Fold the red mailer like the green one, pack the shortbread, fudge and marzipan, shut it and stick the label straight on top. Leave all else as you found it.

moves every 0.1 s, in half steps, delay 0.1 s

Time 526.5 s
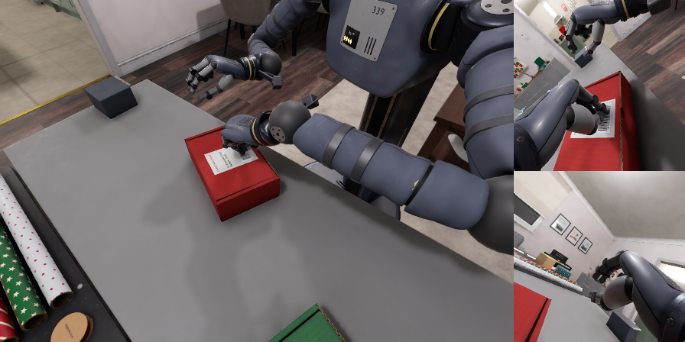C549 R460588400423550461455413478021t515529624i524565626m506564625r490540566l479539559e503604505 L489608367482597517571524434000t516451618i526450626m505462619r490459560l478460555e579567294

L502476504t495508502
L501484503
L502496504
Li499501500
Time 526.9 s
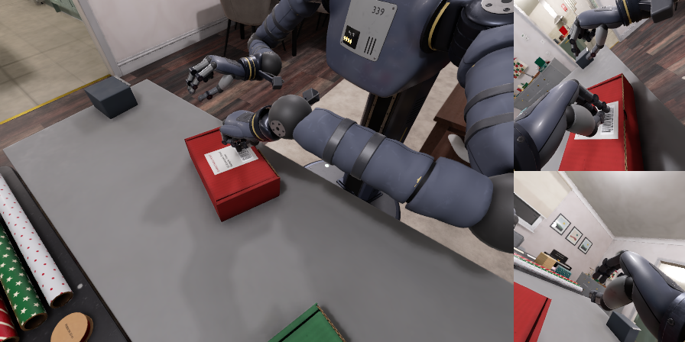C549 R460588400423550461455413478021t515529624i524565626m506564625r490540566l479539559e503604505 L489605367482597516571524434000t514457619i527448626m503452625r490459560l478460555e578566293

Lt498499500i498502500m500501500r500500501
Lt500488495i496508497m499507496
Lt498509502i499499500m500499501r500501506l501501505
R505500503 Lt498510502i500496501m502498501
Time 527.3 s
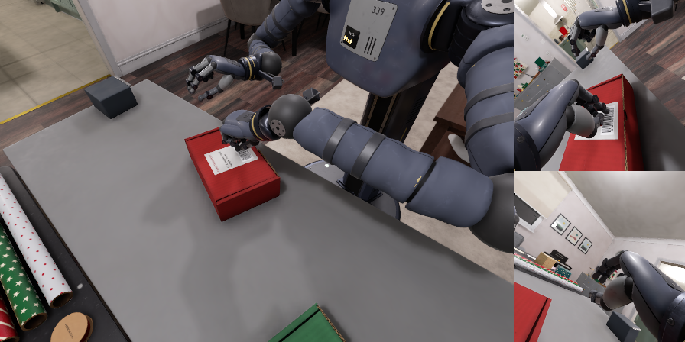C549 R460588400423550461455413478021t515529624i524565626m506564625r490540566l479539559e503604505 L489605367482597516571524434000t512456619i524454624m502451626r490459561l478460555e578566293

L502502504t499509502
Lt501504502i501496502
Lt502502501m501500499
Lt502501501m501500499
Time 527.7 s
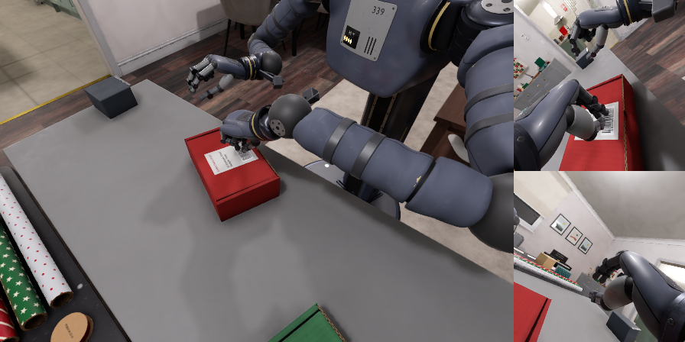C549 R460588400423550461455413478021t515529624i524565626m506564625r490540566l479539559e503604505 L489605367482597516571524434001t511466622i524450626m504449627r490460566l479461560e578566293

L503498502t502500501i500495500m501493499
L507476492t502508501i501484500m501482500
L509448480t501510501i500484501m501485500
L519444456t501509501i500486500m501488500
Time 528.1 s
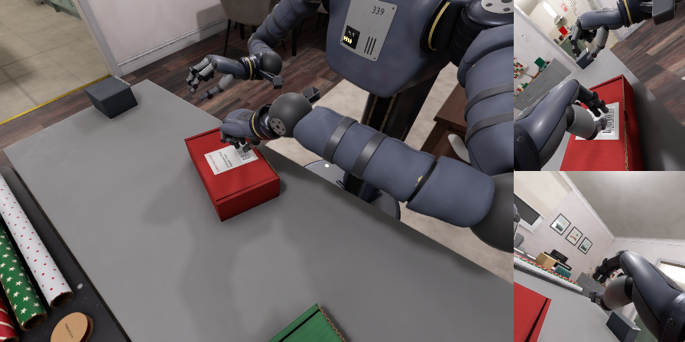C549 R460588400423550461455413478021t515529624i524565626m506564625r490540566l479539559e503604505 L489601365482597516571524434016t513470623i525440626m505438626r490460566l479461560e580563292

L530454432i499493500e545472482
L537460417
L539460414t501500501
L539464414
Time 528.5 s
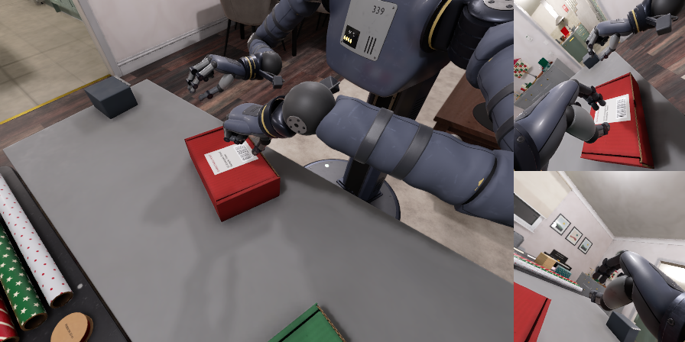C549 R460588400423550461455413478021t515529624i524565626m506564625r490540566l479539559e503604505 L495590350482597516571524434032t514477624i524430626m506430626r490460566l479461560e594557288

L537464413
L538464411
L537464413
L526476443
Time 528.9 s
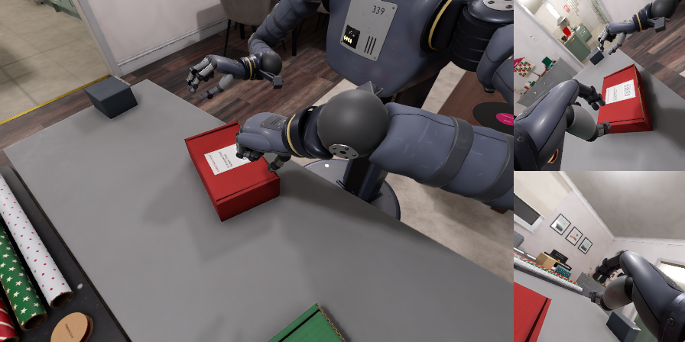C549 R460588400423550461455413478021t515529624i524565626m506564625r490540566l479539559e503604505 L503582330482597516571524434031t515476625i524430626m506430626r490460566l479461560e607554287

L511492481
hold
hold
hold
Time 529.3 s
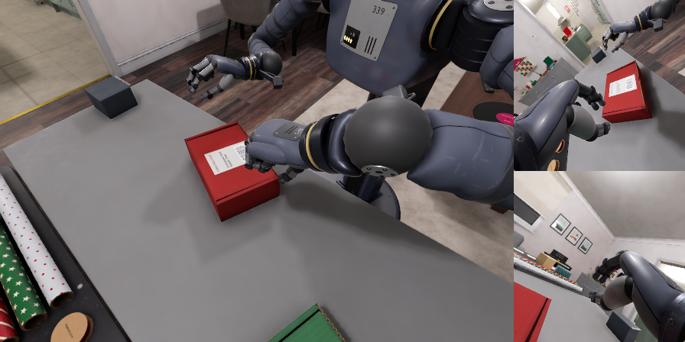C549 R460588400423550461455413478021t515529624i524565626m506564625r490540566l479539559e503604505 L505579325482597517571524434031t515476625i524430626m506430626r490460566l479461560e608554287

hold
R487488514t500493500i500507500m500507500 Lt500505500i500495500m500494500
R470474527t500487500i500513500m500514500 Lt500510500i500490500m500489500
R466468531
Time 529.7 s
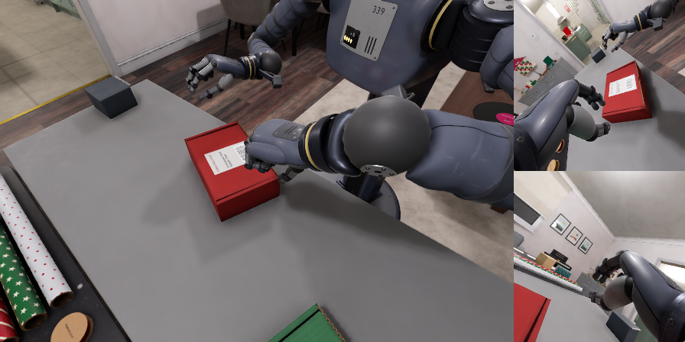C549 R458586402423550461455413478028t515525624i524568626m506568625r490540566l479539559e502601508 L505580325482597517571524434037t515479625i524427626m506427626r490460566l479461560e608554287

R467466532
R468466530
R470470527
R483482518
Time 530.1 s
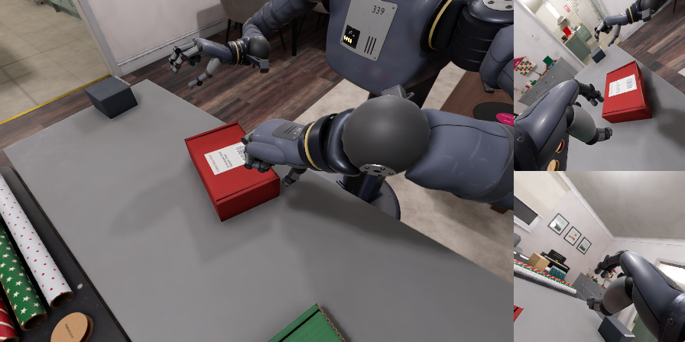C549 R450578408423550460455413478047t515516624i524578626m506578625r490540566l479539559e498591515 L505580325482597516571524434051t515486625i524420626m506419626r490460566l479461560e608554287

R495496509
hold
hold
hold
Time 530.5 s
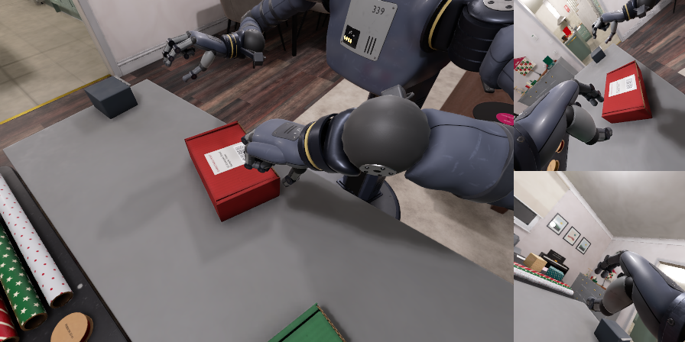C549 R448577410423550460455413478047t515516624i524578626m506578625r490540566l479539559e498590516 L505580325482597516571524434051t515486625i524420626m506419626r490460566l479461560e608554287

hold
hold
hold
hold
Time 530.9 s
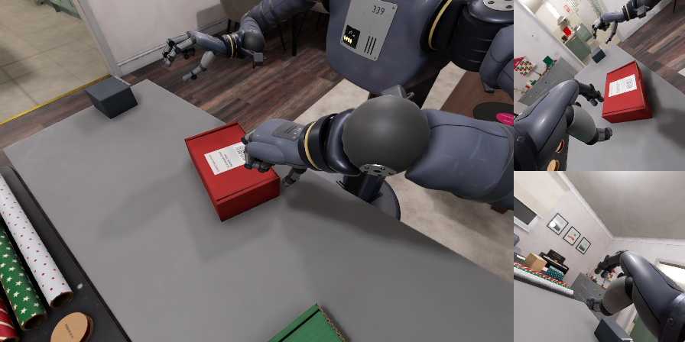C549 R448577410423550461455413478047t515516624i524578626m506578625r490540566l479539559e498590516 L505580325482597516571524434051t515486625i524420626m506419626r490460566l479461560e608554287

hold
hold
hold
hold
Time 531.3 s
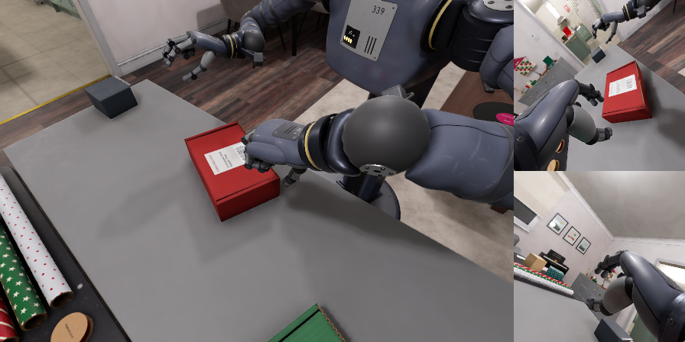C549 R448577410423550461455413478047t515516624i524578626m506578625r490540566l479539559e498590516 L505580325482597516571524434051t515486625i524420626m506419626r490460566l479461560e608554287

done
